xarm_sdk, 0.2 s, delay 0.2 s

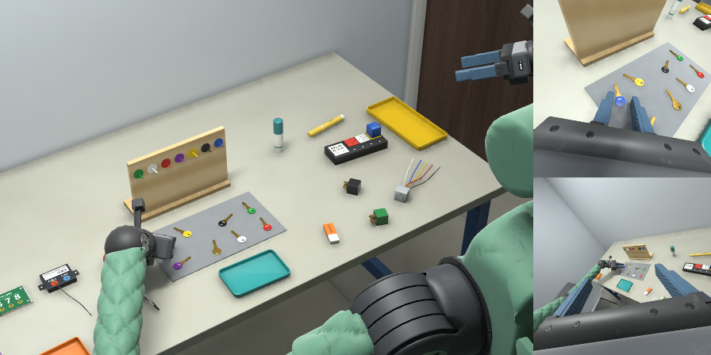R 580 -147 1263, 51 81 -29, 75 -58 -31, 110. L 792 445 829, 62 -47 -63, -60 -80 0, 30. Camera -673 714 2188, 73 -26 -63, -35 -94 -2
right.set_servo_cartesian([579.5, -147.4, 1262.6, -133.6, -64.8, 8.7])
right.set_gripper_position(850)
left.set_servo_cartesian([791.6, 445.4, 829.0, 179.9, -50.9, -37.0])
left.set_gripper_position(230)

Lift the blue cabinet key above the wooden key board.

right.set_servo_cartesian([579.0, -147.3, 1262.8, -133.5, -64.9, 8.6])
left.set_servo_cartesian([797.3, 441.4, 818.4, 180.0, -50.9, -37.0])
